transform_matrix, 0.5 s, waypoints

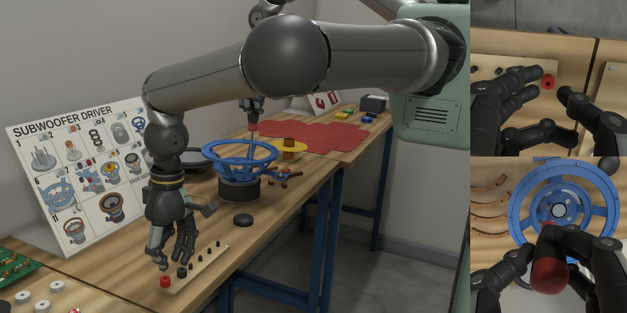R 503 -27 1106, 6 2 -100, 3 100 2, 26, tips 0 -22 145, 23 3 141, 0 22 145, -23 4 144. L 431 465 922, -1 0 -100, 1 100 0, 18, tips 0 18 145, 23 -15 147, 0 -17 146, -23 20 108. Base. Camera -15 1076 1380, 43 -84 -32, -88 -47 3
right matrix: -0.998 0.032 0.055 0.503 0.033 0.999 0.018 -0.027 -0.055 0.020 -0.998 1.106; gripper: 0.026; thumb: 0.000 -0.022 0.145; index: 0.023 0.003 0.141; middle: 0.000 0.022 0.145; ring: -0.023 0.004 0.144
left matrix: -1.000 0.012 -0.013 0.431 0.012 1.000 0.004 0.465 0.013 0.004 -1.000 0.922; gripper: 0.018; thumb: 0.000 0.018 0.145; index: 0.023 -0.015 0.147; middle: 0.000 -0.017 0.146; ring: -0.023 0.020 0.108
base: 0.000 0.000 0.000

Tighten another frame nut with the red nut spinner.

right matrix: -0.917 0.396 0.056 0.501 0.396 0.918 -0.010 -0.026 -0.056 0.013 -0.998 1.107; gripper: 0.011; thumb: 0.000 -0.013 0.142; middle: 0.000 0.011 0.142; ring: -0.023 0.001 0.143
left index: 0.023 -0.014 0.147; middle: 0.000 -0.018 0.146
